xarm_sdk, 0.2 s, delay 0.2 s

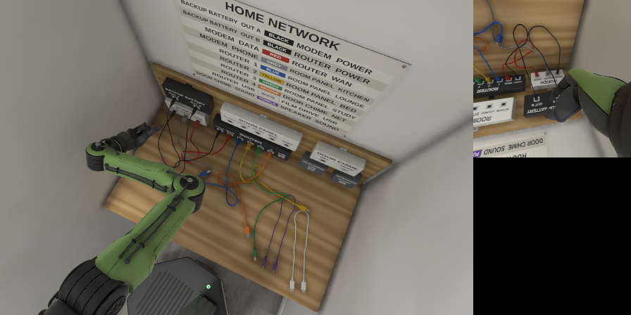R 318 -589 1076, -39 -92 -4, 45 -15 -88, 11, tips 15 28 124, 15 66 126, 6 43 74, -10 40 66. Base. Camera -141 -376 2063, 17 -26 -95, -84 -54 -1
arm.set_servo_cartesian([318.5, -589.1, 1076.2, -92.7, 28.2, 155.7])
arm.set_gripper_position(100)
arm.move_thumb(15.1, 28.2, 124.3)
arm.move_index(15.3, 65.6, 125.9)
arm.move_middle(6.2, 43.4, 73.9)
arm.move_ring(-9.9, 40.0, 66.1)
base.move(0.0, 0.0, 0.0)

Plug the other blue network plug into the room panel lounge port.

arm.set_servo_cartesian([270.6, -612.5, 1005.3, -91.2, -0.6, 151.0])
arm.set_gripper_position(97)
arm.move_thumb(15.4, 28.5, 124.3)
arm.move_index(15.2, 65.3, 125.9)
arm.move_middle(6.1, 43.4, 74.1)
arm.move_ring(-9.9, 40.0, 66.2)
